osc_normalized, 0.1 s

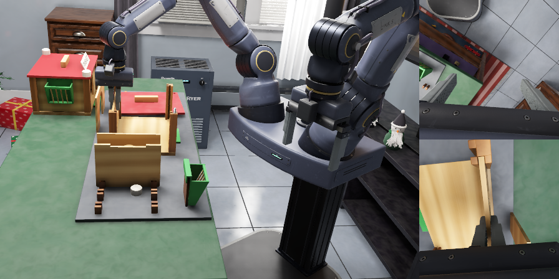R 516 -339 127, 0 0 -100, 87 -49 0, 6. L 419 343 274, 0 0 -100, 0 100 0, 110. Base. Camera 1052 793 660, -57 -69 -45, -80 60 8

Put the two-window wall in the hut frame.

[0.000, 0.000, 0.000, 0.000, 0.000, 0.000, 0.42, 0.000, 0.000, 0.000, 0.000, 0.000, 0.000, -1.00, 0.000, 0.000, 0.000]
